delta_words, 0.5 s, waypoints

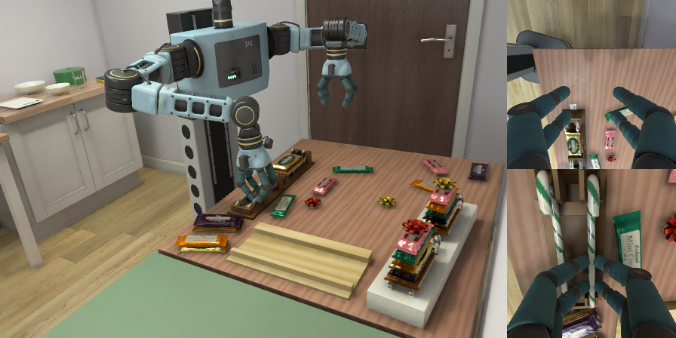R -26 510 971, 7 100 -5, 85 -9 -52, 2, tips 18 -9 131, 19 10 131, -19 10 131, -19 -9 130. L 234 375 1308, 0 100 -1, 84 0 -54, 53, tips 18 34 131, 19 -35 131, -19 -35 131, -19 34 131. Base. Camera 544, -3 41 91, 100 8 0

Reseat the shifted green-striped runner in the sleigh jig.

R down 6 away 1 tipaway 0 close 2t500501500i500501500m500501500r500501500 L right 0 open 1t500500500i500500500m500499500r500501500 B500500500
